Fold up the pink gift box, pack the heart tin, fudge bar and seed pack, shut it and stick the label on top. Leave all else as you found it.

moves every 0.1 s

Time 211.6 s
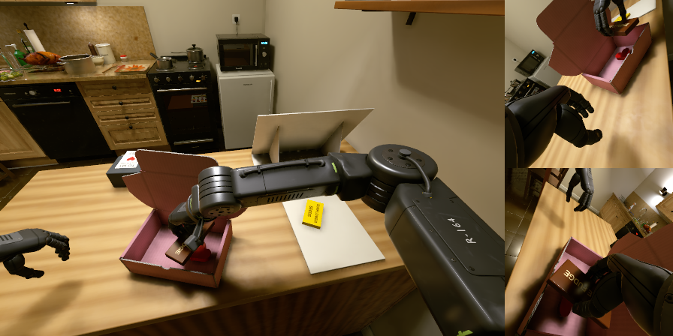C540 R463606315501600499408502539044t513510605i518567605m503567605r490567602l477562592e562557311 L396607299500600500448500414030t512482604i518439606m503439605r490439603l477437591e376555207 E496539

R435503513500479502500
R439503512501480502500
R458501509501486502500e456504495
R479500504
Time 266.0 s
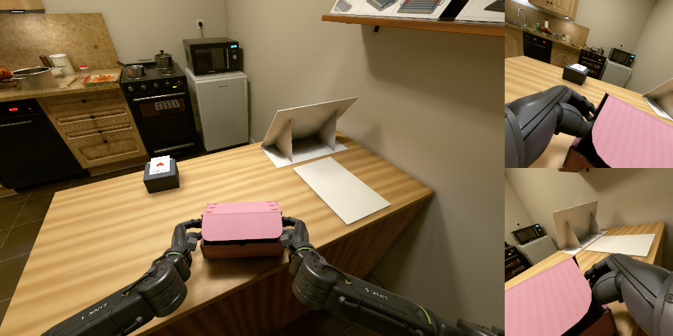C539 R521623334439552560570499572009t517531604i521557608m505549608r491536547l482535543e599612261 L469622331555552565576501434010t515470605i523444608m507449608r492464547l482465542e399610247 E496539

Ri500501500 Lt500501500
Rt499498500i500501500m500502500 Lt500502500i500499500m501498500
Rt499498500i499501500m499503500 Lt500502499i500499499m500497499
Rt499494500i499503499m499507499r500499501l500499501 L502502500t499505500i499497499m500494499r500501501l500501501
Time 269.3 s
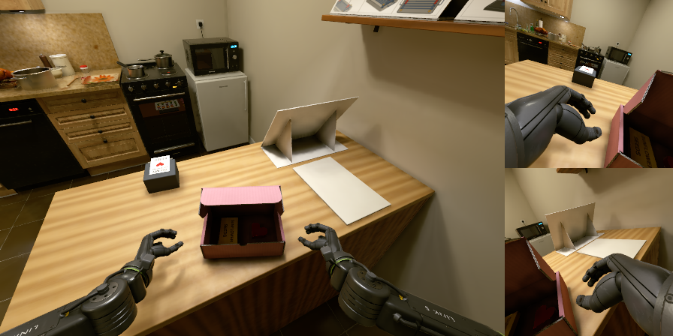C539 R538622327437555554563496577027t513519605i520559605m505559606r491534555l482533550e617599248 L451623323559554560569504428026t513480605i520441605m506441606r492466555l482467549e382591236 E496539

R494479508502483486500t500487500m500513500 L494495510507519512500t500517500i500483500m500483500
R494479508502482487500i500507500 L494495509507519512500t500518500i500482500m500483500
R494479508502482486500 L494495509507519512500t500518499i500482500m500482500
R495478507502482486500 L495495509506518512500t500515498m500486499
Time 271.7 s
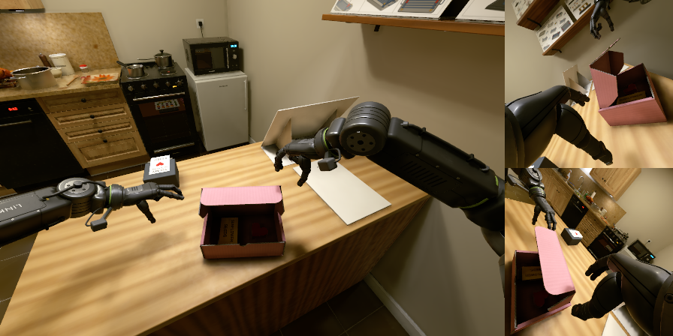C540 R525580342490599506430489570053t513506605i520572605m505572606r491534555l482533550e608566289 L441614343539591514425540447080t513511603i520411604m506411605r492466555l482467549e381558261 E496539

L498495511506519512500
L502496526504520508500
R501499498 L506498543502521504500
L510499550501520501500
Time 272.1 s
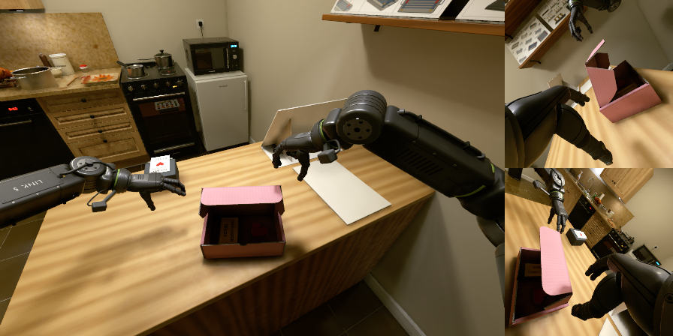C539 R525578343493600506426491567053t513506605i520572605m505572606r491534555l482533550e607563291 L441613352533594510411534470080t513511603i520411604m506411605r492466555l482467549e389558274 E496539

L511500548500517500500
L514500540500514500500
L530504526501509500500
L549508514
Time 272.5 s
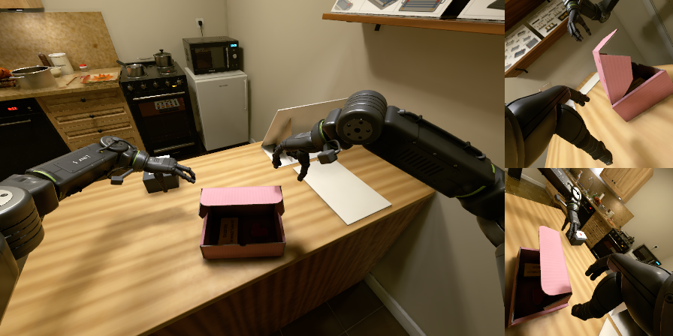C540 R525578342493600506426491567053t513506605i520572605m505572606r491534555l482533550e606563290 L446613366535594504407535488080t513511603i520411604m506411605r492466555l482467549e410563292 E496539

L561512506501501501500
L565513504
L566514504
L563515504
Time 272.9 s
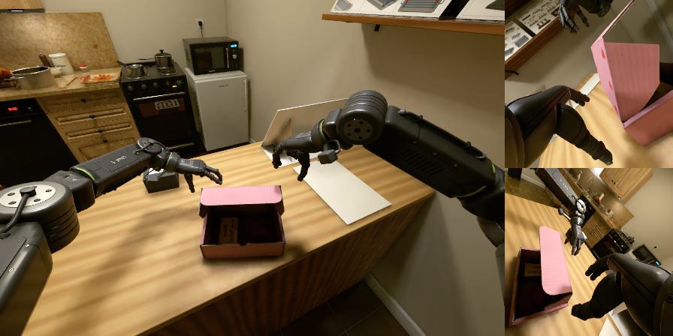C540 R525578342493600506426491567053t513506605i520572605m505572606r491534555l482533550e606563290 L467618369534594504407534489080t513511603i520411604m506411605r492466555l482467549e419566297 E496539

L546519502
L526524500
L510528498
L505530497
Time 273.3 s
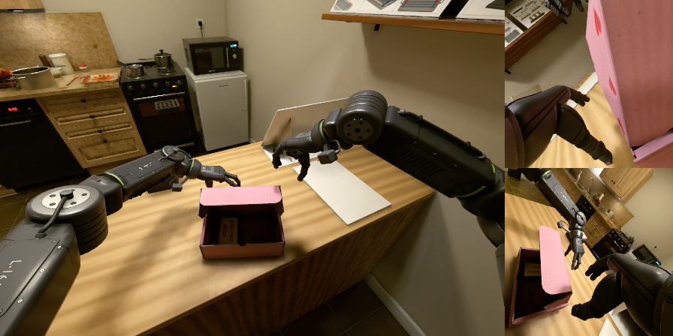C540 R524578342493600506426491567053t513506605i520572605m505572606r491534555l482533550e606563290 L479626370534594504407534489080t513511603i520411604m506411605r492466555l482467549e428571299 E496539

L504530497
L504528497
L505519495
L504509491
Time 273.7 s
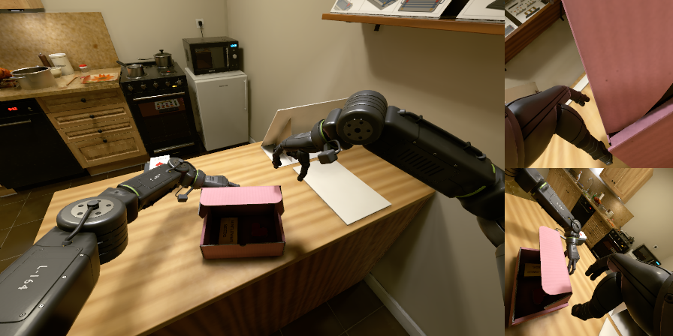C540 R524578342493600506426491567053t513506605i520572605m505572606r491534555l482533550e606563290 L481636369534594504407534489080t513511603i520411604m506411605r492466555l482467549e434577299 E496539

L503502489
L502499488
L502499491
hold
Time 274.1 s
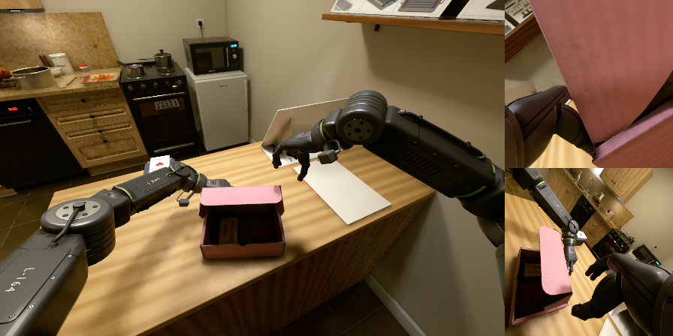C540 R525578342493600506426491567053t513506605i520572605m505572606r491534555l482533550e606563290 L482636366534594504407534489080t513511603i520411604m506411605r492466555l482467549e428577298 E496539

hold
hold
hold
R481502497e489492510
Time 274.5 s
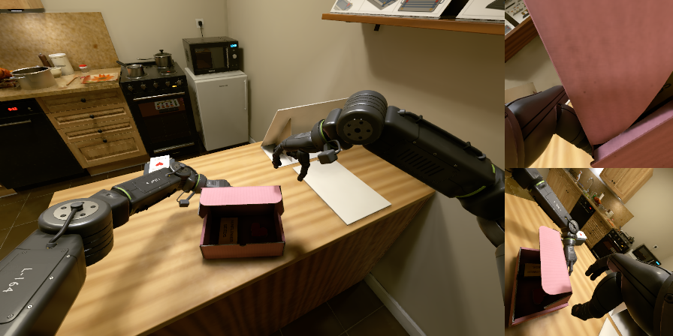C540 R524578342493600506426491567053t513506605i520572605m505572606r491534555l482533550e606563290 L482636366534594504407534489080t513511603i520411604m506411605r492466555l482467549e428576297 E496539

R462504496e478492519
R447506495e468493526
R444507495
R444507494e461494525
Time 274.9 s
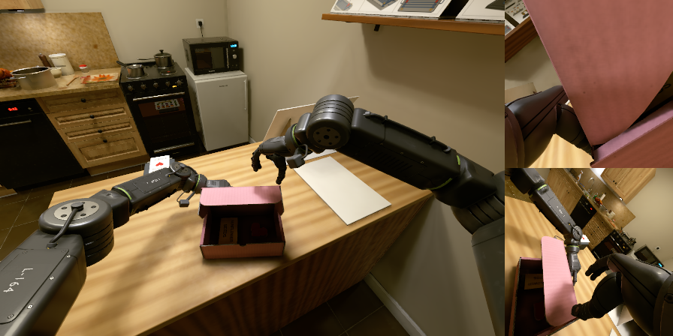C540 R510581341493600505426491567053t513506605i520572605m505572606r491534555l482533550e597561298 L483636366534594504407534489080t513511603i520411604m506411605r492466555l482467549e428576297 E496539

R445506494e460490523
R446506494
R449508494
R464517495
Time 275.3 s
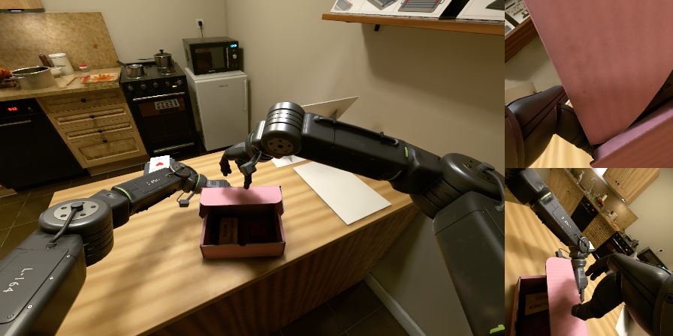C540 R491583340494600505426492567053t513506605i520572605m505572606r491534555l482533550e583558306 L483637366534594504407534489080t513511603i520411604m506411605r492466555l482467549e428577297 E496539

R481527496
R496528495502500502500
R502524493504500504500
R503518492505500505500
